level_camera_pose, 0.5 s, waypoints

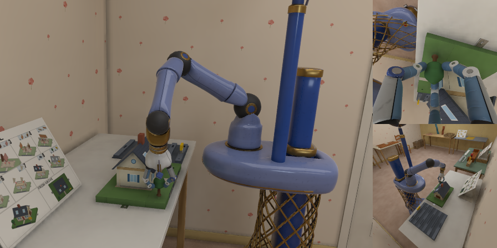R -77 456 985, 0 94 35, -93 -13 36, 35, tips 0 -27 146, 22 12 146, -22 12 146. Base. Camera 522, 1 24 97, 100 -5 0
R481614496500594535407487536035t500500500i500500500m500500500 B500500500

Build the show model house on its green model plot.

R481615496500594535407487536020t500508497i492494496m508495497
